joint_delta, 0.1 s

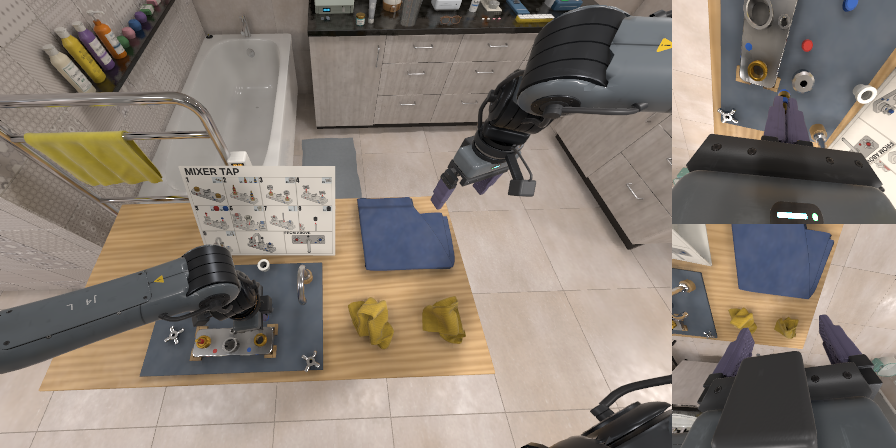R joints -24 131 25 116 -67 30 140, 421 -372 1205, 0 0 -100, 0 -100 0, 94. L joints 93 27 -113 114 -69 -7 72, 390 113 972, 0 0 -100, 98 -22 1, 7. Torso joints 758. Base. Camera 221 -23 1633, 45 -17 -87, -35 -94 0

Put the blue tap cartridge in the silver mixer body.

R497499499501502496501500 L494547490570499468546493 T503 B500500500
